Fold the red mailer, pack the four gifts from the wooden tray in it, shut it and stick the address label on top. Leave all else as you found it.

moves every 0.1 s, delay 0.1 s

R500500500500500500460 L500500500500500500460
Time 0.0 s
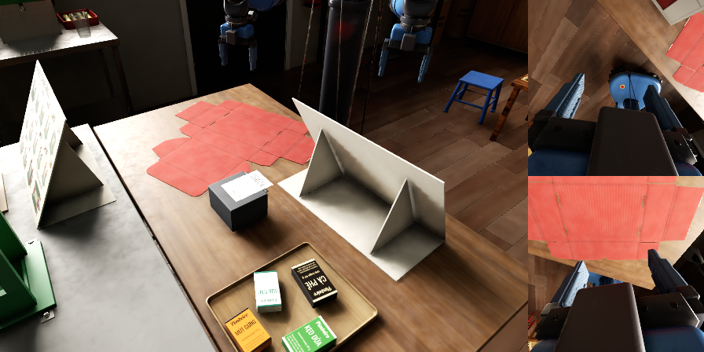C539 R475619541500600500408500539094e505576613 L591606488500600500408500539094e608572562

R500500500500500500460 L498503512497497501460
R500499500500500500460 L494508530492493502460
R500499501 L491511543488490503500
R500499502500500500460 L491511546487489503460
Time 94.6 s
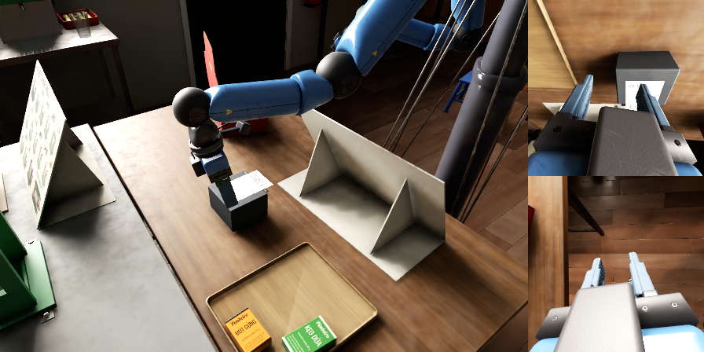C539 R560636588463585538572500569040e658596546 L476642400521598504463504593069e537581430

L523507455500498502500
L523507455500498503500
L524506455499498503500
L525507455499498503500
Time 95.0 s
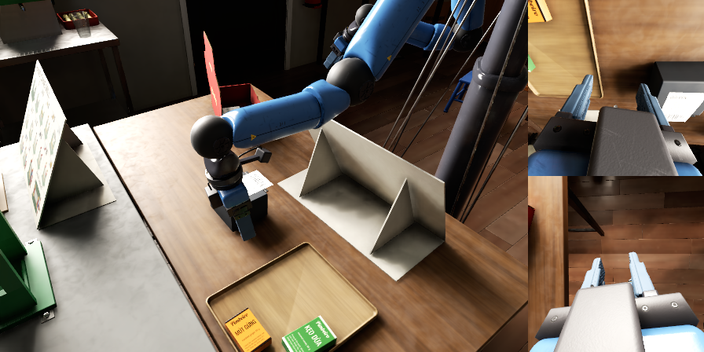C539 R560636588463585538572500569040e658596546 L487645379517598505460502592069e542581422

L526507456499498504500
L527507456499497505500
L527508456498497506500
L527508457497497507500
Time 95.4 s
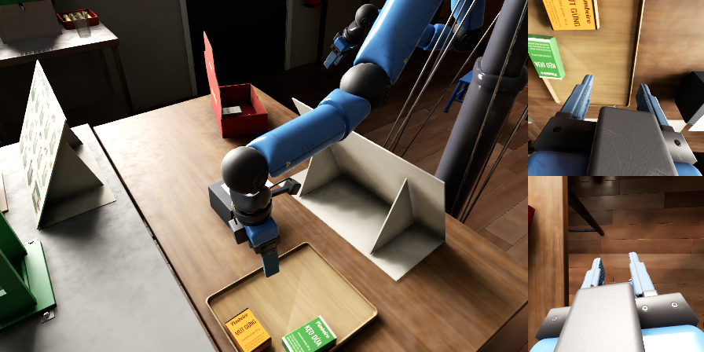C539 R560636588463585538572500569040e658596546 L498649360510599504457500590069e548580413

L528508458497497507500
L529507458496497508500
L530507458495497508500
L530507463495497508500
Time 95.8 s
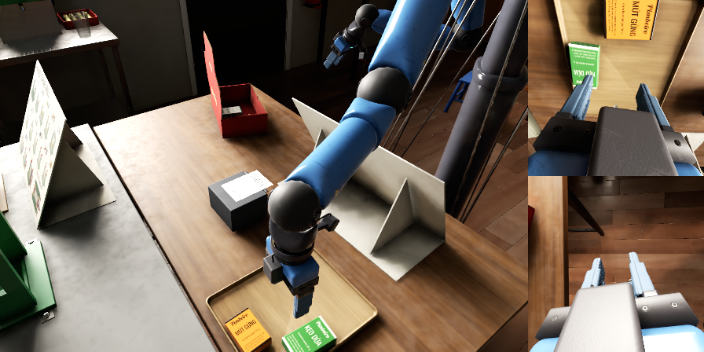C539 R560636588463585538572500569040e658596546 L511652341498600500453500588069e556579406

L519503477497498505500
L506501493
L499499499499500500500
hold
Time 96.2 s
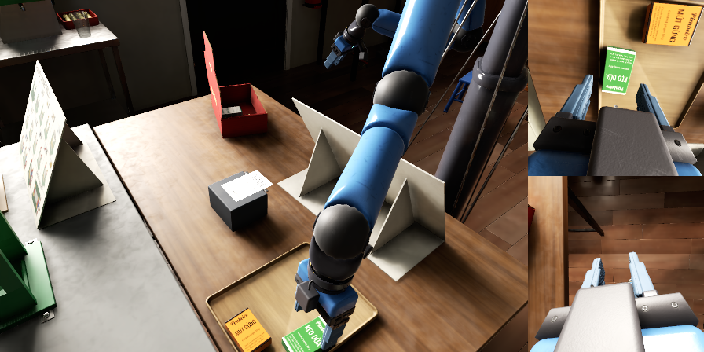C539 R560636588463585538572500569040e658596546 L518654333492600496451499587069e559579404

L499502501
L497512501499500502500
L495522501498500503500
L497525501
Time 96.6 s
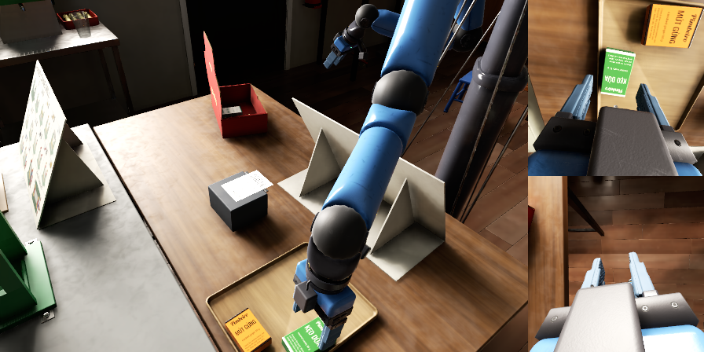C539 R560636588463585538572500569040e658596546 L517657333491599495451500587069e559579404

L498522501
L500518502
L500514501
L500508500
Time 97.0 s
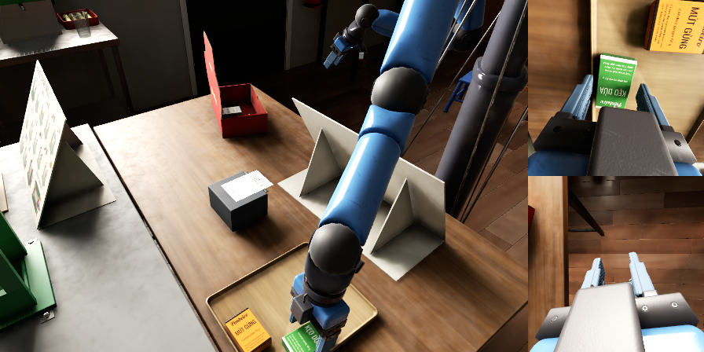C539 R560636588463585538572500569040e658596546 L516666333490599494451500587069e557576402

hold
hold
L501500500500501501479
hold
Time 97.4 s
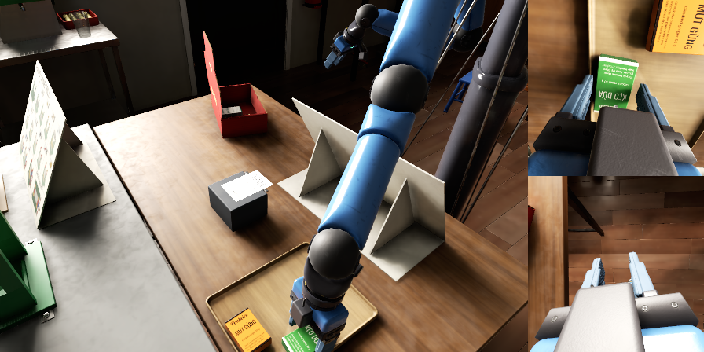C539 R560636588463585538572500569040e658596546 L516668333490599494451500587069e557575400

L500500500500500500500
hold
hold
hold
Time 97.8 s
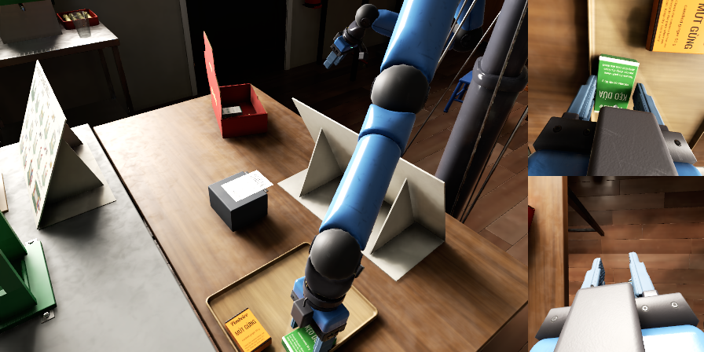C539 R560636588463585538572500569040e658596546 L516668333489599494451500587052e557575400

hold
L500499501500500500496
hold
hold
hold
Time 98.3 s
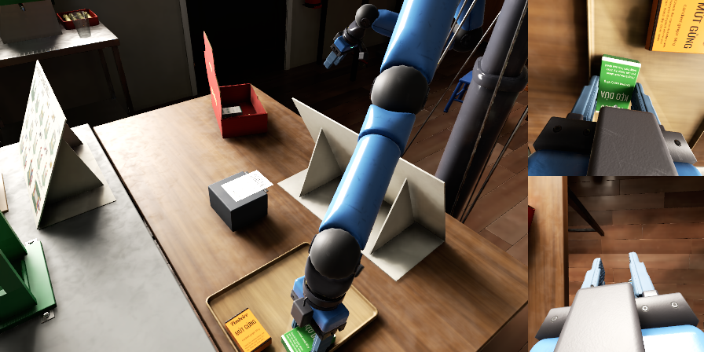C539 R560636588463585538572500569040e658596546 L516668334489599494451500587051e557575401

hold
hold
L501499499
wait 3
L500486499
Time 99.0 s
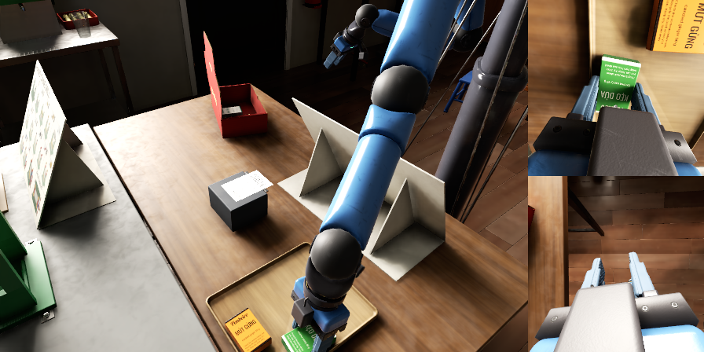C539 R560636588463585538572500569040e658596546 L516668333489599494451500587051e557575400

L497472501500500499500
L489470512502501497500
L480476526504502494500
L474481535505502492500
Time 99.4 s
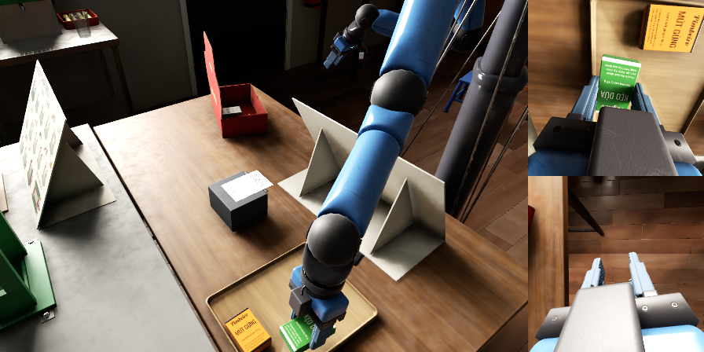C539 R560636588463585538572500569040e658596546 L513658337492600496452500588051e556579406

L471483539505502491500
L472486541504503492500
L473487542503503493500
L475488543502502493500
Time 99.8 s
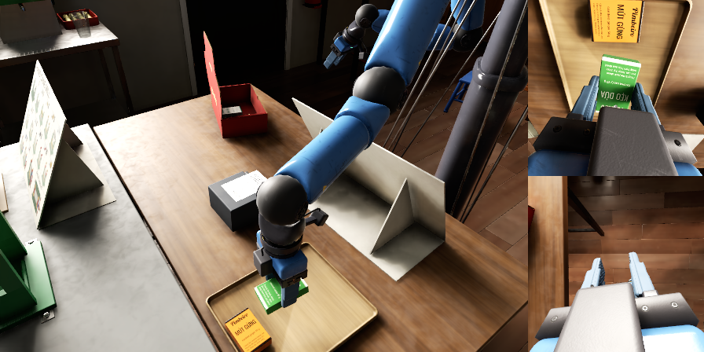C539 R560636588463585538572500569040e658596546 L501651354505600502455500590051e549580414

L474488543502502494500
L475489543502502495500
L474489544501502496500
L475491544500502497500
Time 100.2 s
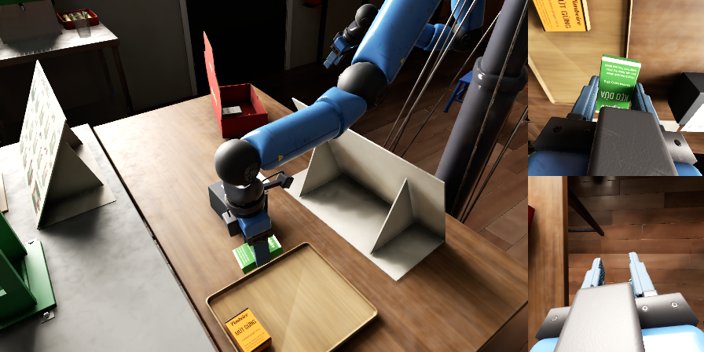C539 R560636588463585538572500569040e658596546 L491646371513599504458502591051e544581419

L476491545500502497500
L477491545500502497500
L478491546500501498500
L479491546500501498500
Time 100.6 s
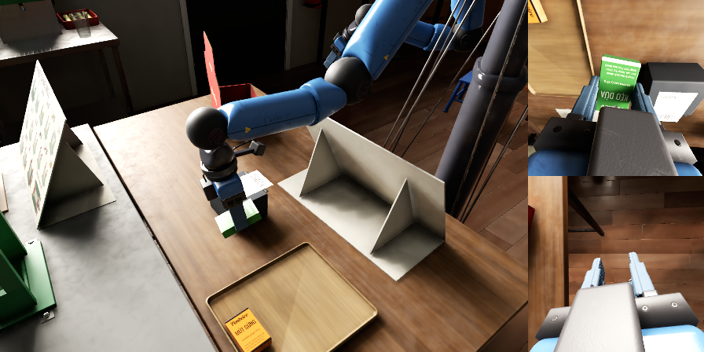C539 R560636588463585538572500569040e658596546 L479642393519598503461505592051e538581430

L480492547
L482493548499501499500
L483493548499501499500
L485494549
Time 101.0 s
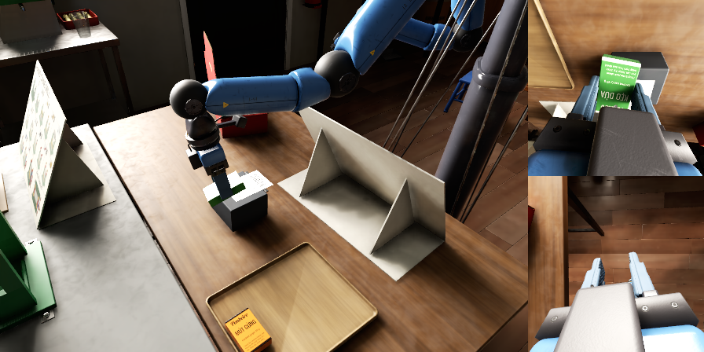C539 R560636588463585538572500569040e658596546 L470639414521598501463507593051e533581439

L486494549499501500500
L489495550
L490496550499501501500
L493497551498502502500
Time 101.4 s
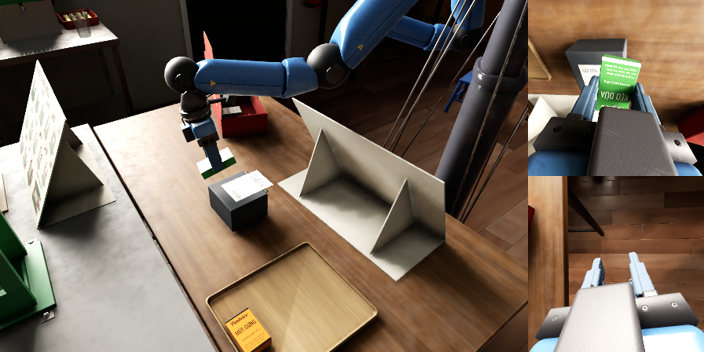C539 R560636588463585538572500569040e658596546 L464637436521598499464509593051e531581449

L496498551498502502500
L501499551498502503500
L506499550498502504500
L514500548499502505500
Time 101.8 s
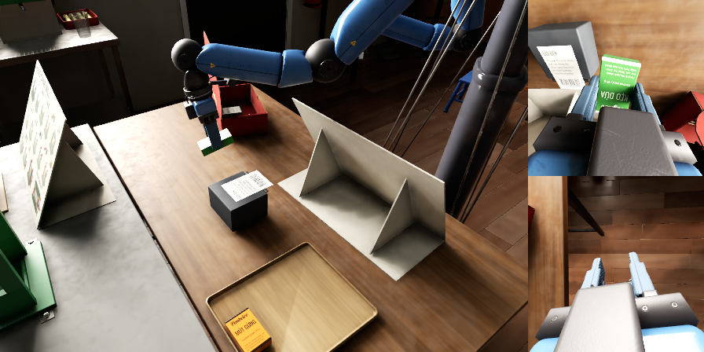C539 R560636588463585538572500569040e658596546 L463636456517598495466511593051e532582456

L520501545500502506500
L526502543500503506500
L529502541500503506500
L529502541501502507500
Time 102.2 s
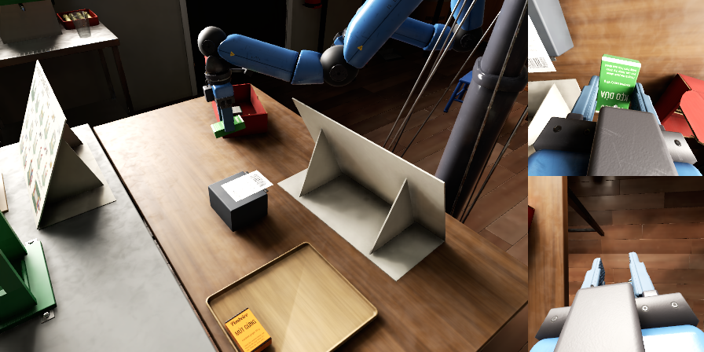C539 R560636588463585538572500569040e658596546 L471637476508599493469509595051e544588464

L526502543501502507500
L519501547501502505500
L510500550501502505500
L500501551501502505500
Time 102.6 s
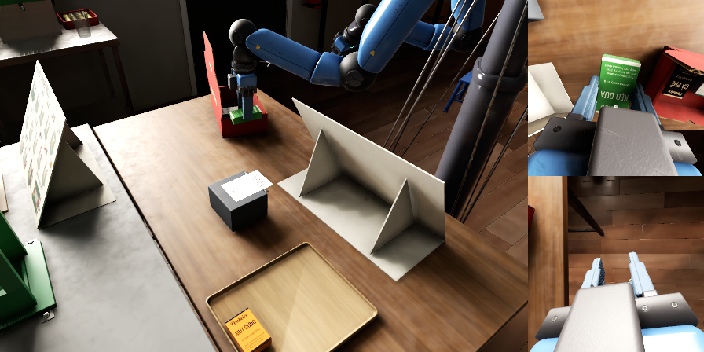C539 R560636588463585538572500569040e658596546 L482638496498600493471506596051e555593469

L493504551502502504500
L489506550502502503500
L486510549501502503500
L485515547501502503500
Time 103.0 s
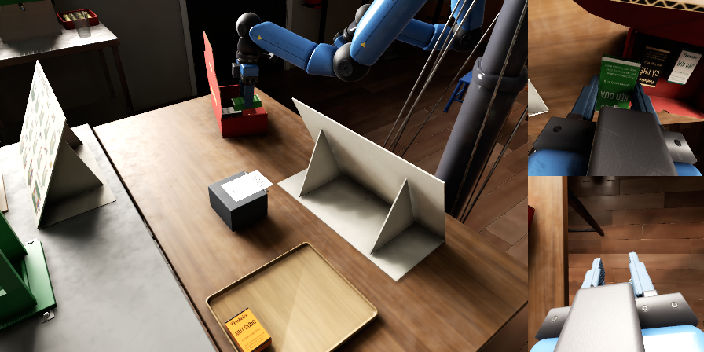C539 R560636588463585538572500569040e658596546 L479640521491600495474503597051e549588481

L486518543502502503500
L491512526
hold
hold
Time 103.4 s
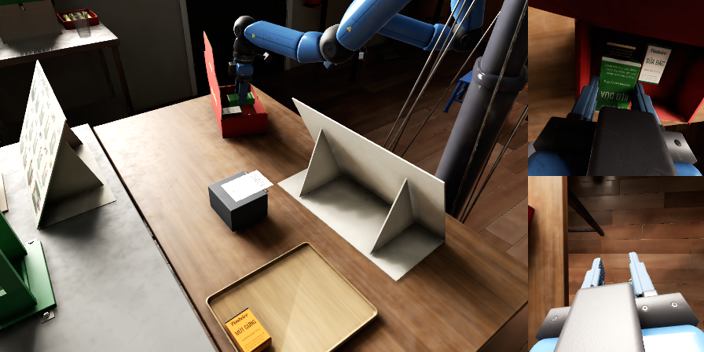C539 R560636588463585538572500569040e658596546 L475646535488599496476501597051e544582488

L500499498
L499502499
L495514499
L492526498
